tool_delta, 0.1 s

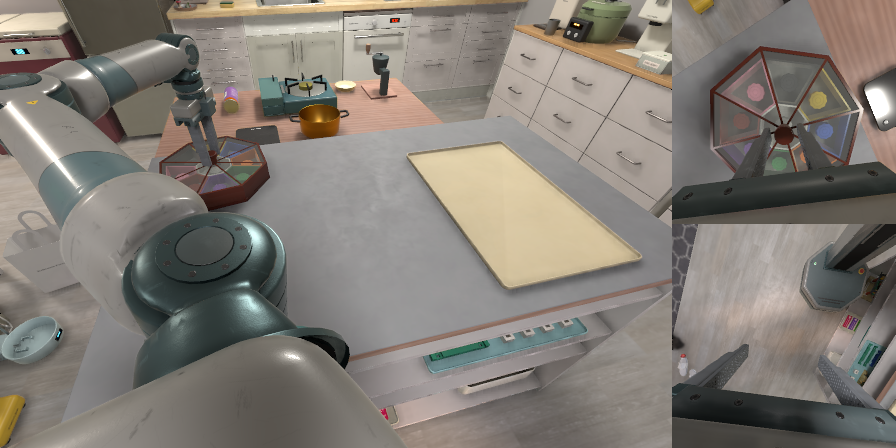R 526 242 -250, 0 100 0, -47 0 88, 128. L -347 462 746, 0 100 0, 13 0 99, 48. Base. Head 62 44. Camera 536, 0 70 72, 100 0 0

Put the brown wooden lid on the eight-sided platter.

R500500500 L498497461 B500500500
